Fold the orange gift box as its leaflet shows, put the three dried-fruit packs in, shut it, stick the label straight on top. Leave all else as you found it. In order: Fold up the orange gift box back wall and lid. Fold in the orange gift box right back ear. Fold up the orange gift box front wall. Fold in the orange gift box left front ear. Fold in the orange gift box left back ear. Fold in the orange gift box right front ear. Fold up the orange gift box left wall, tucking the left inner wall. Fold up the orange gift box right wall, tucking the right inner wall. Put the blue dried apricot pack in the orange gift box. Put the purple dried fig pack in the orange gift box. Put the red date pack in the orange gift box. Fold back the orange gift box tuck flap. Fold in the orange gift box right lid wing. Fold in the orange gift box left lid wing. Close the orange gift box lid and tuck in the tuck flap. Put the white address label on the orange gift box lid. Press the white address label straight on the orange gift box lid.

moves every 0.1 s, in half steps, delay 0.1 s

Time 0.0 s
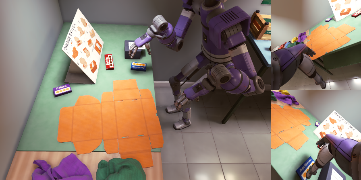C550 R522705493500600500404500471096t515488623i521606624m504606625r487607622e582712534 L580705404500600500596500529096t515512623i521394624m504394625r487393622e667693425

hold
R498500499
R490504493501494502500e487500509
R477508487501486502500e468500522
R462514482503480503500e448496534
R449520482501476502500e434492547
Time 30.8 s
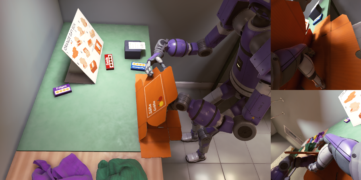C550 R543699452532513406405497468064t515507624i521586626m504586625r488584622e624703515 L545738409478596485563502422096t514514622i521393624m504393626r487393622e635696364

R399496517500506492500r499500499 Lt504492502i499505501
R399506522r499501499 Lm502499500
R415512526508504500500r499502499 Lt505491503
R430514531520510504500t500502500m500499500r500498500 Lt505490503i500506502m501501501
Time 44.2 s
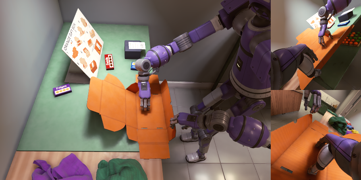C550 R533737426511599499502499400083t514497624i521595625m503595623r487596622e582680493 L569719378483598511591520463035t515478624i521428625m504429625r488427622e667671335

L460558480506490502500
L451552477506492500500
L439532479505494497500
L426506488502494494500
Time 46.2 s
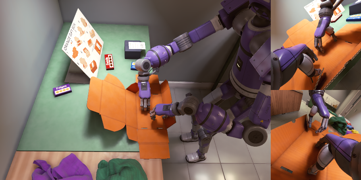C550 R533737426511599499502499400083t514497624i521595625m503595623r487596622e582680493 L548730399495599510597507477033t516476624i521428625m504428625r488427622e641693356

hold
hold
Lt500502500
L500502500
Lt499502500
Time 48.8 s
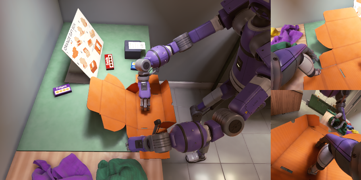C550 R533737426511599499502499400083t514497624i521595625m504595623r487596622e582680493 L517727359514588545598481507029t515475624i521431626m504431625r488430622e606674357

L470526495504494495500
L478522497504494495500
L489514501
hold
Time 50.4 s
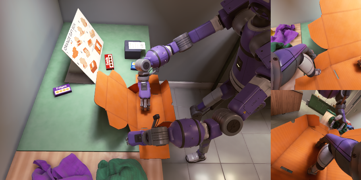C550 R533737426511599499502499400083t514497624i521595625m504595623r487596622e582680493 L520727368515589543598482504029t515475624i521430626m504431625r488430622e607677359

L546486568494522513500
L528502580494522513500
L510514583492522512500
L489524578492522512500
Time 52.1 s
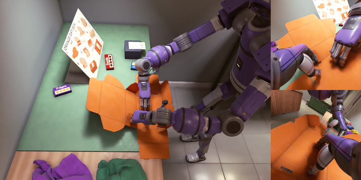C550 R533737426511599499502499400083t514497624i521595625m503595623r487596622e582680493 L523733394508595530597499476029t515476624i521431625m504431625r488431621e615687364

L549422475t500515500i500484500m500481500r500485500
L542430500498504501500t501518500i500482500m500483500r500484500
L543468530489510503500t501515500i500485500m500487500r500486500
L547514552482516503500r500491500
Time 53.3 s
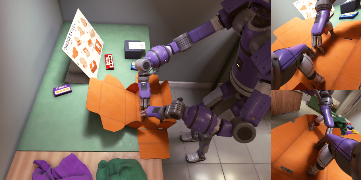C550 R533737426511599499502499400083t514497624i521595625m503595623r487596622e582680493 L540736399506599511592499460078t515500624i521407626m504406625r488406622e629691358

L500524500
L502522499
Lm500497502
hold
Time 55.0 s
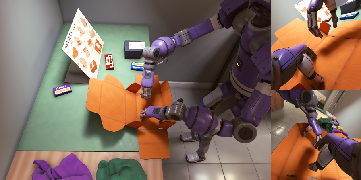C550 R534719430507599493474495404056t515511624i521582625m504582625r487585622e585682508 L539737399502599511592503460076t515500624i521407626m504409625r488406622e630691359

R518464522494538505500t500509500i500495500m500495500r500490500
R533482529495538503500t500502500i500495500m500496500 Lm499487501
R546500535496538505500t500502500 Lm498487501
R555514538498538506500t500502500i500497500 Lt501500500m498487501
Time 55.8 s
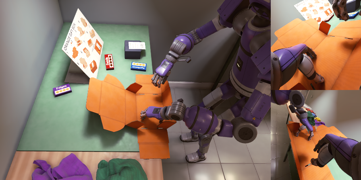C550 R553715443492599486428485433030t515525624i521569625m504571625r487573622e608693527 L540737399502599511592503460077t515500624i521407626m504409625r488406622e630691359

R561520540498538508500i500502500m500501500
R552518535498534506500 Lm498484500
R538514526499524504500
R523510515501514502500
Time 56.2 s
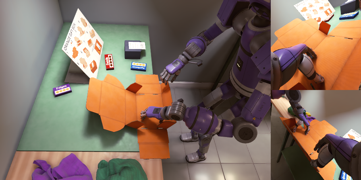C550 R566719452483598487413479455035t515522624i521572625m504572625r487573622e631699532 L540737399502599511592502460078t515500624i521407626m504407625r488406622e630691359

Lm499485500
hold
Lm499488501
Lm499490501
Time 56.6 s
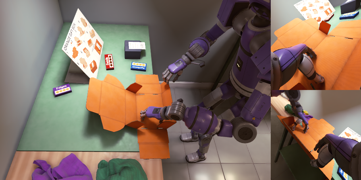C550 R567719453482598488412479457035t515522624i521572625m504572625r487573622e633699532 L540737399503599511592502460081t516500624i521407626m504402625r488406622e630691359

Lt500498500m500494501
R496502499 Lt500493501i500502500m500501501
Lt500489501i500505501m500504501
R496502499 Lt500486501i500506501m500505501
Lt500487501i500504500
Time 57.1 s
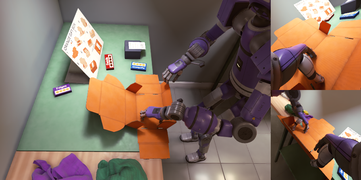C550 R567719453483598488412479457035t515522624i521572625m504572625r487573622e633699531 L539737399503599511592501460077t516499625i521411626m504403624r488406622e629691359

Lt500489501
Lt500492500
R489518503498502499500 Lt500496500i500498500
R474548509496506501500 Lt499499500i500497500
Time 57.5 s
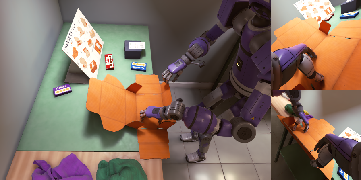C550 R567719452482598488412479457035t515522624i521572625m504572625r487573622e633699531 L539737399504599511592501460072t516495625i521413626m504403624r488406622e629691359

R462562516494510500500 Lt499501500i500497500
R454552520494510500500 Lt499501500i500497500
R443528516494506498500 Lt499502500
R429500506498504493500
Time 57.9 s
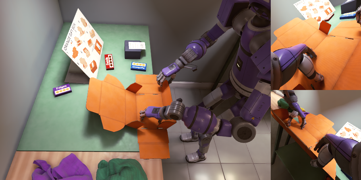C550 R559730456482597485410477463035t515522624i521572625m504572625r487573622e635699532 L539737399504599511592501460074t516496625i521409626m504404624r488406622e629691359

R424482487500504492500
R429476464502506492500 Lt500502500
R446482444504506493500 Lm500502501
R464488426504506493500t500503500 Lt500501500
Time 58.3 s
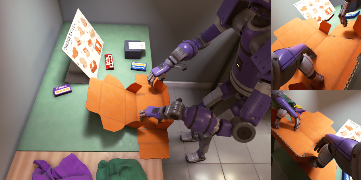C550 R544727452487598486407483466038t515519624i521572625m504572625r487573622e622699526 L539737399504599511592501460075t515496625i521408626m504405624r488406622e629691359

R488498421502506492500
R513508422502506492500t501504500e484510430
R524512436502504492500t501505500
R521510458t502505500
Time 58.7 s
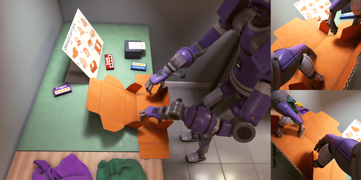C550 R544727436492599488405489470036t514520625i521572625m504572625r487573622e614702509 L539737399504599511592501460075t516496625i521408626m504404624r488406622e629691359

R517510478501502496500
R512510489
R509508492
R506508494500502500500t502499499e499500502
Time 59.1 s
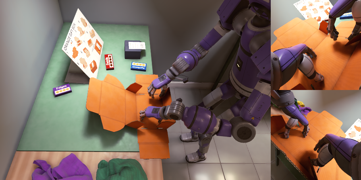C550 R547729432494599489405491471032t514525624i521572625m504572625r487573622e615703504 L539737399504599511592501460075t516496625i521408626m504404624r488406622e629691359

R506506495e494498505
Rt502497500
hold
Rt501497501
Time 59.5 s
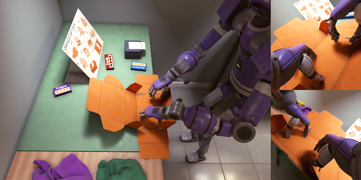C550 R548730431494599489405491471034t516523624i521572625m504572625r487573622e615703505 L539737399504599511592501460075t516496625i521408626m504404624r488406622e629691359

hold
Rt500498500
hold
R501500498t499498500
hold
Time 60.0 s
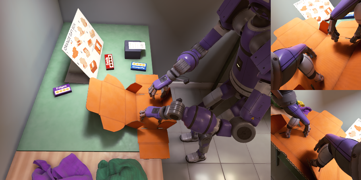C550 R548730431494599489405491471035t516522624i521572625m504572625r487573622e615703505 L539737399504599511592501460075t516496625i521408626m504404624r488406622e629691359

hold
R500502500
hold
hold
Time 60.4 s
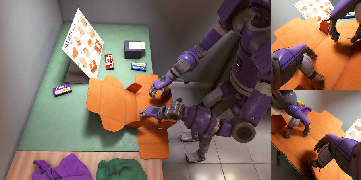C550 R548730431494599489405491471035t515522624i521572625m504572625r487573622e615703505 L539737399504599511592501460075t516496625i521408626m504404624r488406622e629691359

R478466510
R459430523t500501500i500497500m500498500r500497500
R463416533t500504500i500498500m500499500r500496500
R478424537501496498500t501517496i500491498m500496499r500496500
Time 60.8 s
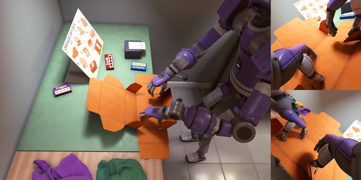C550 R544723433494599489405491472035t515521624i521571625m504572625r487572622e611701505 L539737399504599511592501460074t516496625i521408626m504404624r488406622e629691359

R484446531502484499500t503531490i500484495m500492497
R480472517504470501500t504535486i500480494m500489497
R474490511504462501500t499491503i500505502m500502501
R472498508504460501500t498478508m500504503
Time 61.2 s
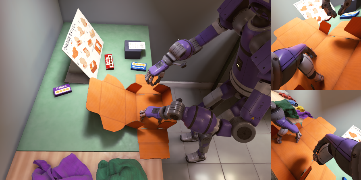C550 R541711440495599490408491461000t517548617i521557622m504564623r487568622e604697510 L539737399504599511592501460074t516496625i521408626m504404624r488406622e629691359

R473498506504460501500t498478507
R473498506502462501500
R473498506502462501500
R473498506502462501500
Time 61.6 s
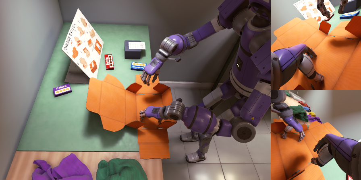C550 R535710442497600491426492433026t515527624i521567625m504568626r487568622e596690517 L539737399504599511592501460074t516496625i521408626m504404624r488406622e629691359

R475500507504462501500
R475500505504462501500
R473498506504460501500
R473498506504462501500
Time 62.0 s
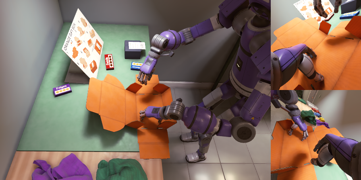C550 R530709443499600493448494415026t515526624i521567625m504568626r487568622e590684518 L539737399504599511592501460074t516496625i521408626m504404624r488406622e629691359

R473498506502462501500
R475500505502462501500
R475504505504460501500
R478510504503462503500
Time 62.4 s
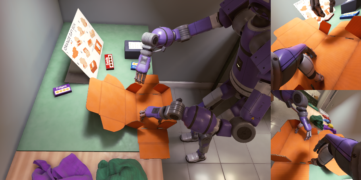C550 R524709445500600495473495404026t515526624i521567625m504568626r487568622e583678515 L539737399504599511592501460075t516496625i521408626m504404624r488406622e629691359

R482520503496462505500
R489532503492466506500
R491538501492472506500
R494540500494480505500
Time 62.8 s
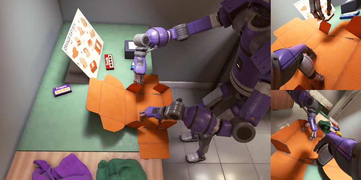C550 R521713445498600493497493400026t515526624i521567625m504568626r487568622e581676511 L539737399504599511592501460074t516496625i521408626m504404624r488406622e629691359

R496542499498490501500
R496540499
R496540499500500500500
R498536499
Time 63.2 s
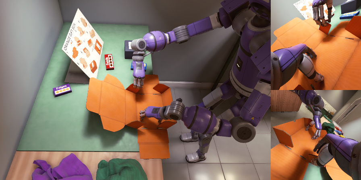C550 R521721445497599490506490401026t515526624i521567625m504568626r487568622e581677508 L539737399504599511592501460074t516496625i521408626m504404624r488406622e629691359

R498524499
hold
R498502499
hold
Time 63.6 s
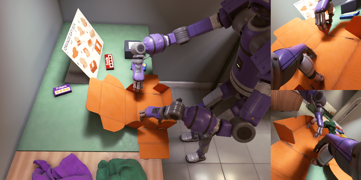C550 R520726445497599490506490401026t515526624i521567625m504568626r487568622e581678507 L539737399504599511592501460074t516496625i521408626m504404624r488406622e629691359

Rt500503500i500497500m500497500r500497500
R498502499498498499500t500505500i500495500m500494500r500494500
R498502499494496500500
R498500499492496500500t500504500i500495500m500494500r500494500
R500502500494496498500t500504500i500495500m500494500r500494500
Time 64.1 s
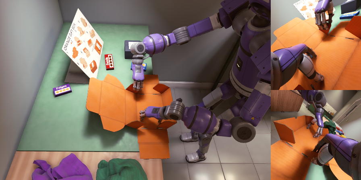C550 R520726445497599488508488401018t515530624i521563625m504563626r487563622e581678507 L539737399504599511592501460075t516496625i521408626m504404624r488406622e629691359

R498502499494496500500t500504500i500495500m500494500r500494500
R498500499494496500500t500504500i500495500m500494500r500494500
R500502500494496500500t500504500i500495500m500494500r500494500
R499500498494496500500t500504500i500495500m500494500r500494500
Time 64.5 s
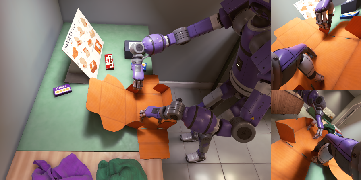C550 R520726445498598482511482402006t515535624i521557626m504555626r487556622e582678506 L539737399504599511592501460075t516496625i521408626m504404624r488406622e629691359

R498502499494496498500t500504500i500494500
R501502498t500506498i500496498m500497498r500496499
R507508490510506503500t502520492i499489495m500494496r501496498
R516514482523514507500t504533483i499484491m501490494r501494497
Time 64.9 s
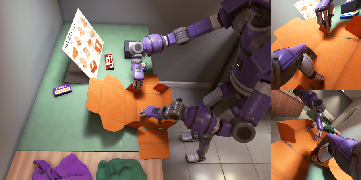C550 R520726445498598479513479403000t515537625i521552626m504552626r487552622e581678506 L539737399504599511592501460075t516496625i521408626m504404624r488406622e629691359

R520516477529520509500t505536480i499482490m501489494
R519520479529524507500i500480490m501488494
R518522481525530506500
R518526481521532506500
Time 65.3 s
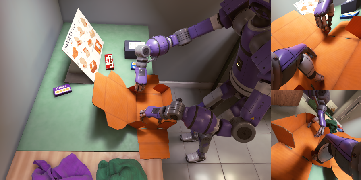C550 R524728441490599500499500400000t515540623i519552625m503551625r487550621e585682508 L539737399504599511592501460074t516496625i521408626m504404624r488406622e629691359

R518530482517536505500r501497499
R517532486511536505500
R517536491501534509500
R518540495493528510500
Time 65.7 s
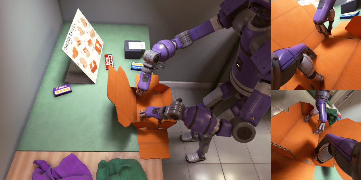C550 R526731437485598512478508403000t514540623i520552625m502550624r487549620e588685507 L539737399504599511592501460074t516496625i521408626m504404624r488406622e629691359

R517544499489518507500e535526517
R513546504491508503500t506535481i500479489m503491497r500499500e526518516
R511546505
R506546506497502495500
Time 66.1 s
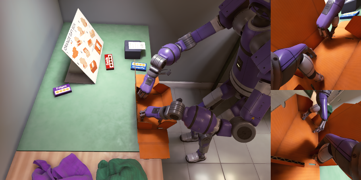C550 R528736436476597509465500406000t515539623i520552625m503549622r488548620e594690510 L539737399504599511592501460074t516496625i521408626m504404624r488406622e629691359

R506544506m500491497r501498499
Lt500503500
hold
hold
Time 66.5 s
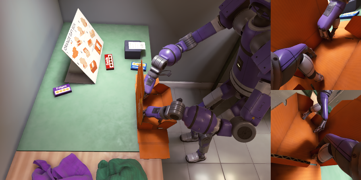C550 R528736436475596507465498407000t515539623i519552625m504549622r488548620e595691510 L539737399504599511592501460074t515495625i521408626m504403624r488406622e629691359

R506542506 L502506499i500499499
L502490499t500505499i500498499m500502501r500499500
L498474499t500505499i500496499m501502501r500498500
L492456498i500496500r500497500
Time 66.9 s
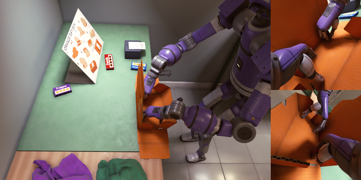C550 R528737435475597507465498407000t515540623i519552625m504549622r488547620e595691510 L540736399505599511592499460077t515499625i521407625m504405625r488406622e629691359

L496432499t500503500r500498500
L501414496
L507412485504496499500
L515430471509492497500
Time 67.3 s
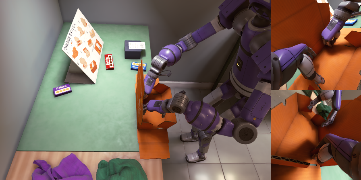C550 R528736435475597507464498407000t515540623i519552625m504549622r488547620e595691510 L541718398505599512592500461083t515503624i521404625m504405625r488404622e627686354

L525456447516484495500
L530480428523478492500
L533496418525474493500
L537500413527472494500
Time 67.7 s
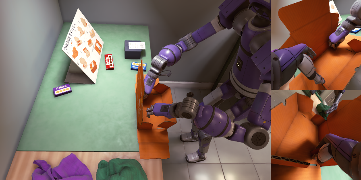C550 R528736435475597507464498407000t515540623i519552625m504549622r488547620e595691510 L547712385506596527597501475083t515503624i521404625m504405625r488404622e637683346

L539504414527472494500
L538506415526472491500
L541516420526472491500
L542526431525474493500
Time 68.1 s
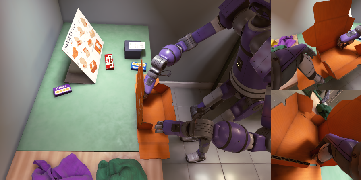C550 R528736435475597507464498407000t515540623i519552625m504549622r488547620e595691510 L556712368504589546600499495083t515503624i521404625m504405625r488404622e652680340

L547540441525474493500
L551550451525474493500
L551558455525474493500
L551558457523476492500
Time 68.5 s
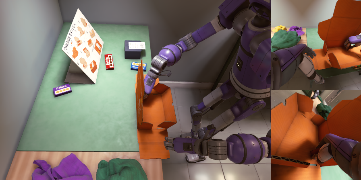C550 R528736435475597507464498407000t515540623i519552625m504549622r488547620e595691510 L567721357497578562599493514083t515503624i521404625m504405625r488404622e665682343

L553558457523476492500
L550556461523476494500
L530536476514486496500
L509516492
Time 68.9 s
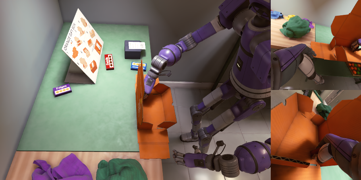C550 R528736435475597507464498407000t515540623i519552625m504549622r488547620e595691510 L576731350489569572595487527083t515503624i521404625m504405625r488404622e672684347

hold
hold
L498500499500500500500
hold
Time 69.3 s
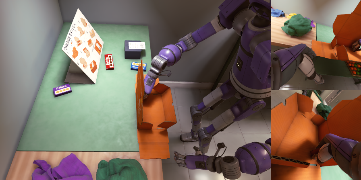C550 R528736435475597507464498407000t515540623i519552625m504549622r488547620e595691510 L577731350489568572595486527083t515503624i521404625m504405625r488404622e673685348

L496526499
L495568494
L486584492
L468568495
